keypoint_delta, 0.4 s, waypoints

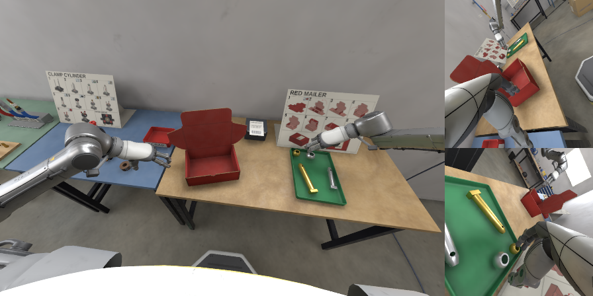R 460 587 488, -5 94 34, -99 0 -14, 59, tips 13 14 134, 25 88 135, 7 89 135, -11 43 71. L -277 517 337, -4 98 17, -97 0 -23, 104, tips 9 10 133, 25 -111 135, 7 -113 135, -11 -43 71. Base. Head 6 50. Camera 669, 0 77 64, 100 0 0

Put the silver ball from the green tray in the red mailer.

R500560501505501501496501500t500500500i500500500m500500500r500500500 L500500500t500500500i500498500m500500500r500500500 B500500500
